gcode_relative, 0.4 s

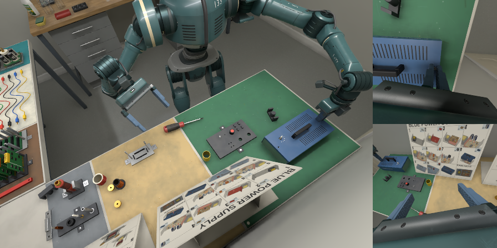R 432 -295 257, 63 43 -64, 57 -82 1, 110. L 568 353 76, 1 -1 -100, -5 100 -1, 8. Base. Camera 800 -251 747, -52 8 -85, 31 95 -9

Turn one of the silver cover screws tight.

T2 G91 G1 X0.0 Y0.3 Z0.1 A-0.1 B0.3 C19.8 S22.5
